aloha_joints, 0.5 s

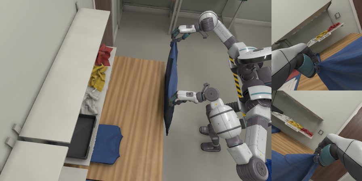R joints 133 62 -61 130 60 -89 62, 672 -223 1184, 40 0 -92, 92 0 40, 0, tips 23 52 152, 30 72 155, 6 67 153. L joints 131 75 -71 136 57 -78 63, 657 280 1083, 35 0 -94, -93 -2 -35, 1, tips 23 -50 151, 30 -71 154, 6 -72 154. Torso joints 289. Base. Camera 905 1023 2194, 1 -59 -81, -99 -11 7
[2.291, 1.305, -1.245, 2.373, 0.999, -1.362, 1.106, 0.00, 0.023, -0.050, 0.151, 0.030, -0.071, 0.154, 0.006, -0.072, 0.154, 2.327, 1.086, -1.061, 2.276, 1.054, -1.560, 1.079, 0.00, 0.023, 0.052, 0.152, 0.030, 0.072, 0.155, 0.006, 0.067, 0.153, 0.289, 0.000, 0.000, 0.000]

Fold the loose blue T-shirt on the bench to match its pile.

[2.201, 1.249, -1.286, 2.273, 0.897, -1.280, 1.097, 0.00, 0.024, -0.067, 0.145, 0.030, -0.057, 0.148, 0.006, -0.065, 0.151, 2.216, 1.047, -1.119, 2.171, 0.929, -1.445, 1.041, 0.00, 0.024, 0.071, 0.144, 0.029, 0.054, 0.148, 0.007, 0.064, 0.151, 0.289, 0.000, 0.000, 0.000]
